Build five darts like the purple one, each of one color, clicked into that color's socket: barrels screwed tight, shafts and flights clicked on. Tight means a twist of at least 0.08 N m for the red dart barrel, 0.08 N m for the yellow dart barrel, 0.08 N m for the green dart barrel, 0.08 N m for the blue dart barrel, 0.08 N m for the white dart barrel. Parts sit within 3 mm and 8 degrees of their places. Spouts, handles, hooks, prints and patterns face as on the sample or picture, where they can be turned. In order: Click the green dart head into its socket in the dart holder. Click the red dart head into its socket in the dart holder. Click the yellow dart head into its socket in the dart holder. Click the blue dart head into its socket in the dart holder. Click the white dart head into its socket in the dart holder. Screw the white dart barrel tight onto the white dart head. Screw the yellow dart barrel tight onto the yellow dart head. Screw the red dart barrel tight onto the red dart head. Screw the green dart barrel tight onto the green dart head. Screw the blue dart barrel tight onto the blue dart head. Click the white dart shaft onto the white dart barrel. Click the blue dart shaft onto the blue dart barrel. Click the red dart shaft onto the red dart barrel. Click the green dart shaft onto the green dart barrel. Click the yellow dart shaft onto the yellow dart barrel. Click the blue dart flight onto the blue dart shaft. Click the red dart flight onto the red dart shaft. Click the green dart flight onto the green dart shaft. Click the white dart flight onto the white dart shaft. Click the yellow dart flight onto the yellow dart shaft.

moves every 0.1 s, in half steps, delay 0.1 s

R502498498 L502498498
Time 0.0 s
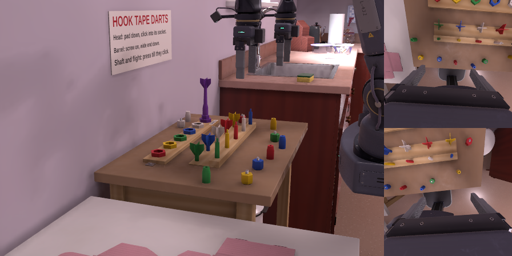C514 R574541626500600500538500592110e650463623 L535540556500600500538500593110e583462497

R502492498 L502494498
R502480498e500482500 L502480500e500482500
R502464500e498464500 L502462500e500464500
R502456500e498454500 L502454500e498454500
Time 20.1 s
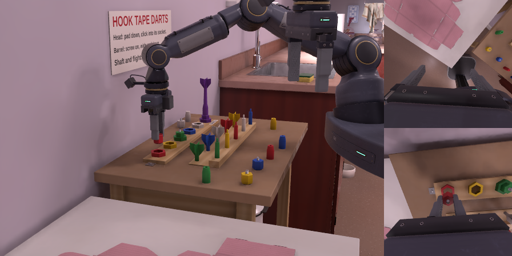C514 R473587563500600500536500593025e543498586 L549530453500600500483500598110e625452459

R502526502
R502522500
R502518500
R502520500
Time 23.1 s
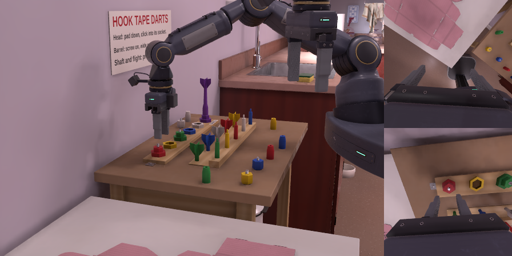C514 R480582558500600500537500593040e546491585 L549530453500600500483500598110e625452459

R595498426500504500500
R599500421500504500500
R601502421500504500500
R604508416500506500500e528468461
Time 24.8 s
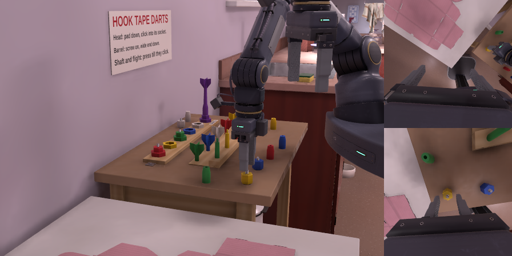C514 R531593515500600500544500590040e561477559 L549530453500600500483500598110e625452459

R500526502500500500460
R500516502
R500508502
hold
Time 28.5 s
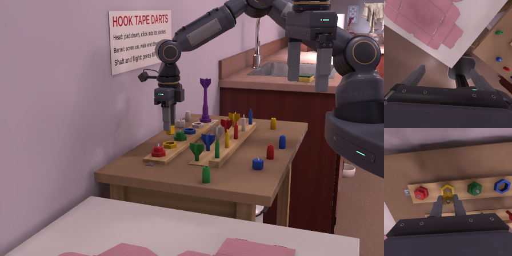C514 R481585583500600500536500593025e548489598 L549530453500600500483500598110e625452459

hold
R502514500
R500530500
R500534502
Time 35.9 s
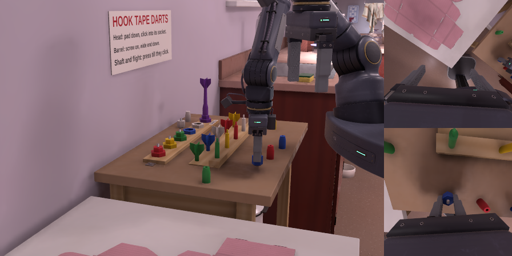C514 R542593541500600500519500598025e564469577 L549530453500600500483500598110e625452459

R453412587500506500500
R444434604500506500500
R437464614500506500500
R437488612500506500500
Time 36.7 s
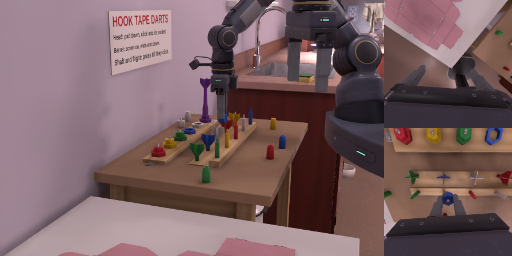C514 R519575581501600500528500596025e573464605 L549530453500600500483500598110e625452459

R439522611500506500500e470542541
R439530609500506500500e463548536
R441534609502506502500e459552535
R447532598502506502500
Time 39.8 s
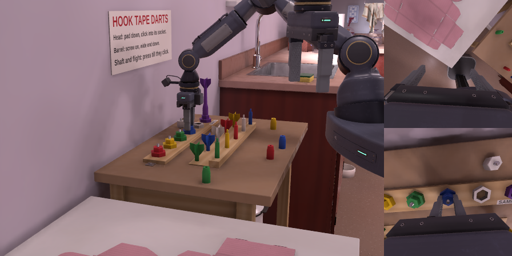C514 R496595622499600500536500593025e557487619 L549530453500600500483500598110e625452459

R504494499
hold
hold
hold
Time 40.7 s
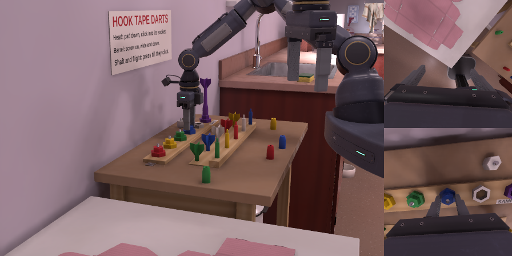C514 R496594622500600500536500593040e557486619 L549530453500600500483500598110e625452459

hold
R502498498
R502482500
R500464502
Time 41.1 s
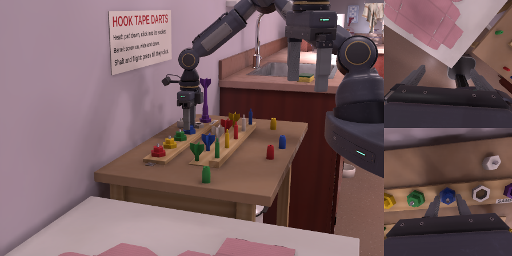C514 R496594622500600500536500593040e558486619 L549530453500600500483500598110e625452459

R498460512500506500500
R495472529500514500500
R486484563500528500500
R478496591500540500500
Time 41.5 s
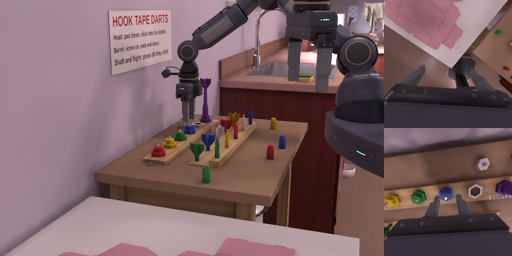C514 R495587627500600500542500591040e559485621 L549530453500600500483500598110e625452459

R477510607500546500500
R478518603500544500500
R483518580500534500500
R488514551500524500500
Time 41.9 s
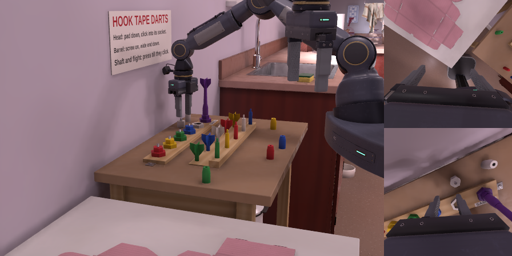C514 R490589646500600500566500575040e556493625 L549530453500600500483500598110e625452459

R495506521
hold
hold
hold
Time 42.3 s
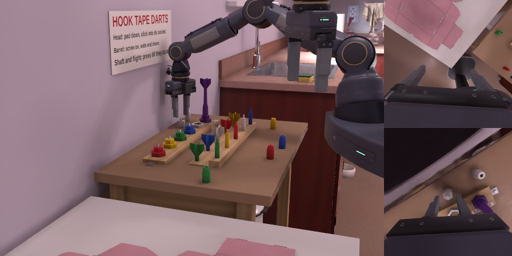C514 R489591653500600499574500568040e555499627 L549530453500600500483500598110e625452459

R502512498
R502524500
R502530500500502500500
R502524500500502502460
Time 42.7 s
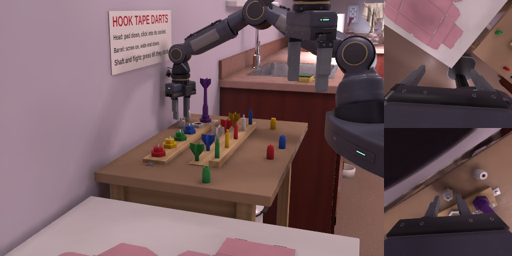C514 R489595653500600500574500568040e554501627 L549530453500600500483500598110e625452459

R502516498
hold
R502500500
R502498500
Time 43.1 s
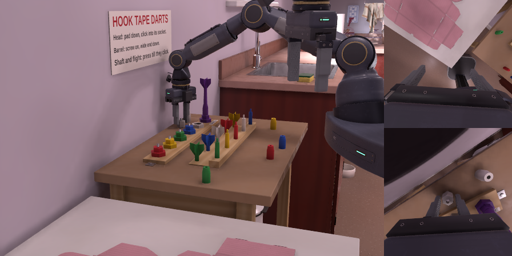C514 R488598653500600500574500567025e553502628 L549530453500600500483500598110e625452459

hold
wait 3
R502492498
R504482497500502500500
R515468492500514500500
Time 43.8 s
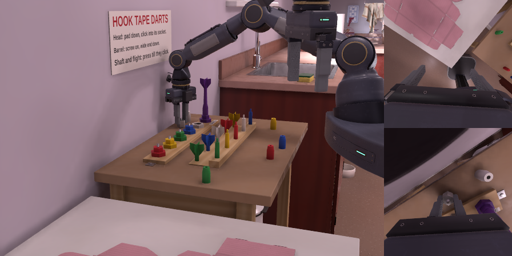C514 R489597653500600500574500567025e554501627 L549530453500600500483500598110e625452459

R529456481500530500500
R551450463502554500500
R569452452500572498500
R562464459500564498500e539432477
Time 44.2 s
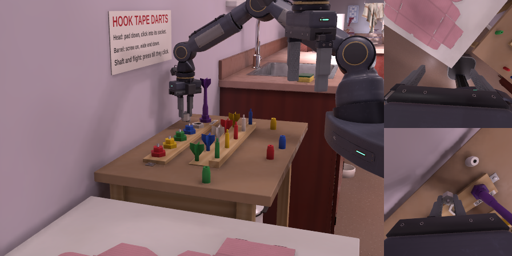C514 R496589647500600500590500543025e560486623 L549530453500600500483500598110e625452459

R544476471500546500500
R522490486500522498500
hold
hold
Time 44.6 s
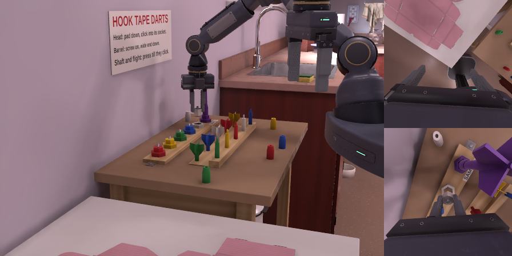C514 R504584642500600500599500516025e564480621 L549530453500600500483500598110e625452459

hold
R502514498500500502500
R502530498
R502534500
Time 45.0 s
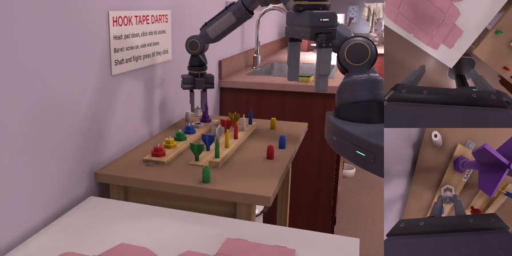C514 R503586642500600500599500516025e563480621 L549530453500600500483500599110e625452459

R502528500
R502522500
R502518500
R502520500
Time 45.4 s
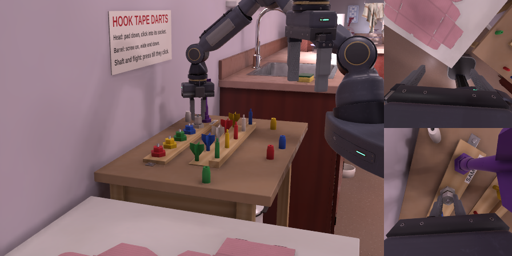C514 R503593642500600500599500516025e561484622 L549530453500600500483500598110e625452459

R502526500
R502530500
R502538500
hold
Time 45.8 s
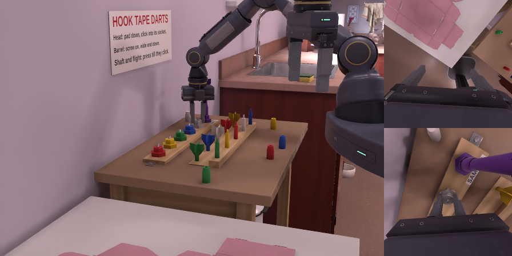C514 R503595642500600500599500516025e559486622 L549530453500600500483500599110e625452459

R502532500
hold
hold
R502514500
R502498500
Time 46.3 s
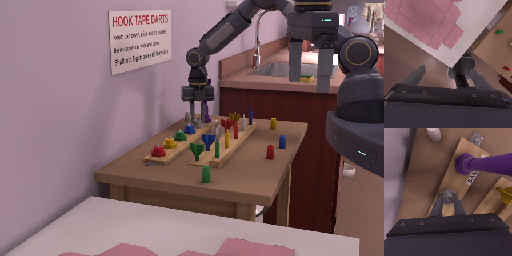C514 R503595642500600500599500516025e559486622 L550530453500600500483500599110e625452459

R502494498
hold
R502492498
hold
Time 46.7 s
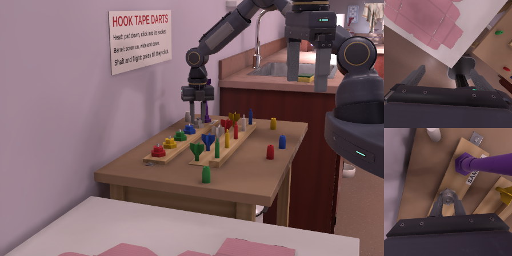C514 R503595642500600500599500516025e560485622 L549530453500600500483500598110e625452459

R502492498500500500515
hold
hold
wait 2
R504498499
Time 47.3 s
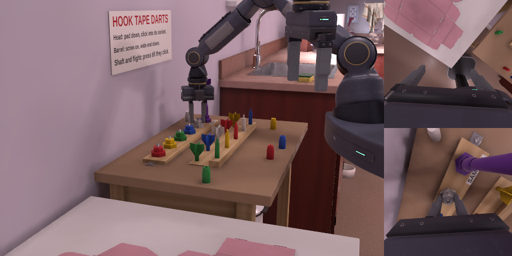C514 R503594642500600500599500516040e560485622 L549530453500600500483500598110e625452459

R502498502
R502480502
R502456500500498500497
R502424502500484500500
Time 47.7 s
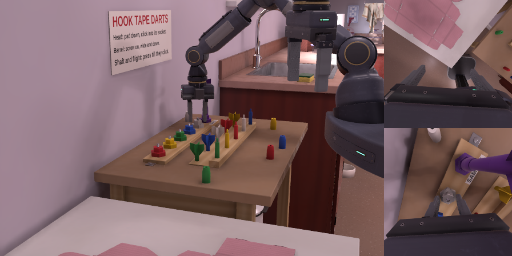C514 R503593642500600500599500516040e560484622 L549530453500600500483500598110e625452459

R501400508500466500500
R499388516500434500500
R496386525500406500500
R492392536500392500500
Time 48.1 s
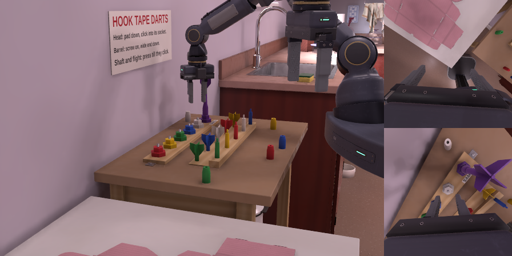C514 R503573644500600500591500542037e568476622 L549530453500600500483500598110e625452459

R489400546500384500500
R487440555500382498500
R484484563500388498500
R484538565500412500500
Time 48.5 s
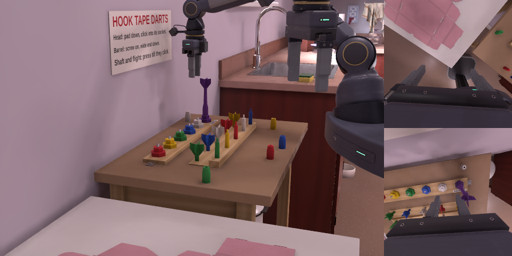C514 R501554653500600500532500595037e572476626 L549530453500600500483500598110e625452459

R484574565500438500500
R485594559500468500500
R488604553
R491604542
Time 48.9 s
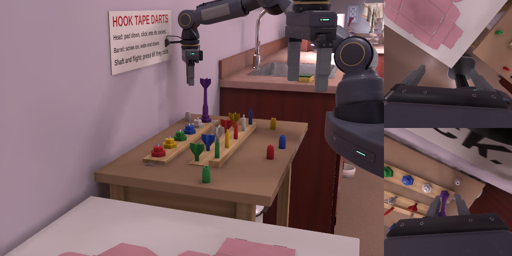C514 R497567667501600500484501599037e565490634 L549530453500600500483500598110e625452459

R493594530
R497572521
R500544510
R501518504
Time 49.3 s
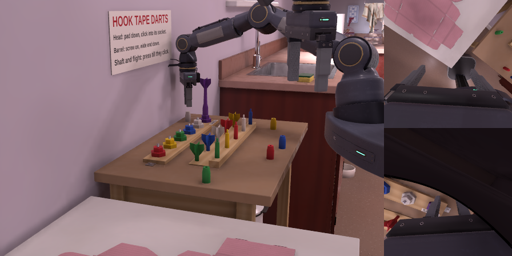C514 R495587674501600499484501599037e560505638 L549530454500600500483500598110e625452459

R502504500
hold
hold
R502514500
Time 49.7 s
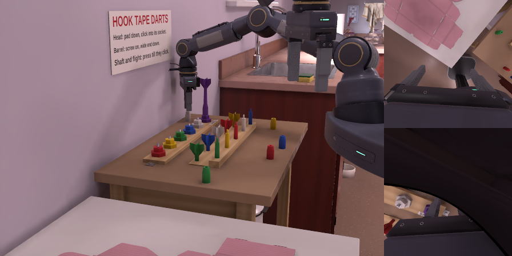C514 R495590675500600500484500599037e560506638 L549530453500600500483500598110e625452459

R500532498
R502542498
R502536500500500502463
R504522499
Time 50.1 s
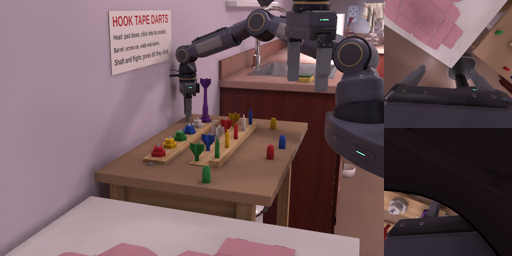C514 R495597675500600500484500599037e559510639 L549530453500600500483500598110e625452459

R502510498
hold
hold
hold
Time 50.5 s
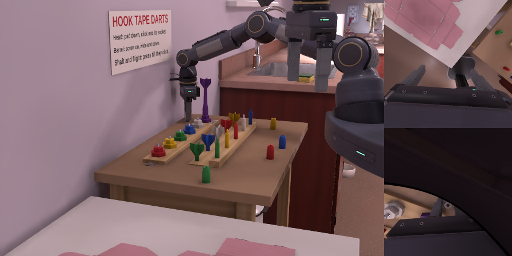C514 R495599675500600500484500599021e558511639 L549530453500600500483500598110e625452459

hold
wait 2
R502478500500498500500
R502454500500492500500
R502420498500470500500
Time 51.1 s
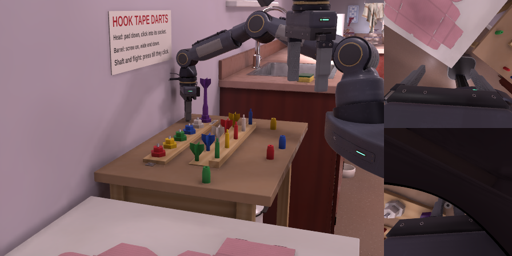C514 R495598675500600500484500599021e559511639 L549530453500600500483500598110e625452459

R503398495500444500500
R503386493500416500500
R504384489500396500500
R508384476500386500500e528448496
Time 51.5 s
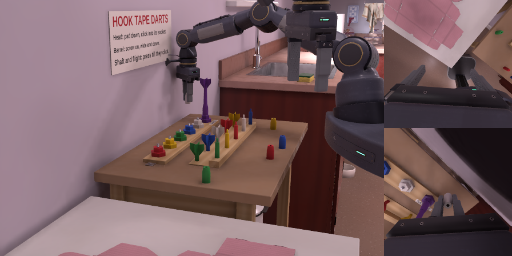C514 R495576674500600500440500580021e563498638 L549530453500600500483500598110e625452459

R514384459500382500500e533440493
R520396438500384500500
R524412421500382500500
R526466413500384500500
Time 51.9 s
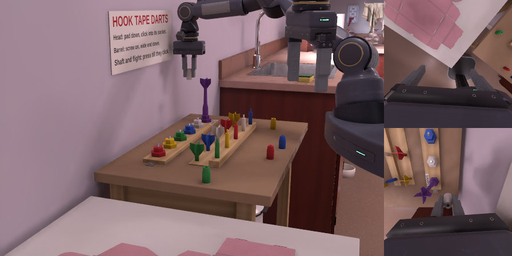C514 R497555667500600500401500517021e569488636 L549530454500600500483500598110e625452459

R526524413500384500500
R522570423500384500500
R518592436500386500500
R515600455498396500500
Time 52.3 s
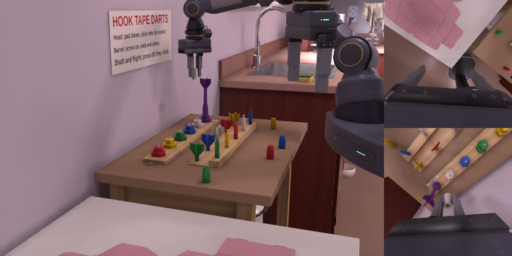C514 R502557649500600501423500436021e576479635 L549530453500600500483500598110e625452459

R510596472498412500500
R506574487500442500500
R503544495500474500500
R502520500500492502500
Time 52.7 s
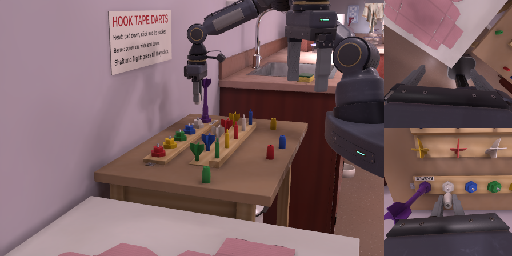C514 R503577642501600500475500403021e574485639 L549530453500600500483500598110e625452459

hold
R502498500500500500500
hold
hold
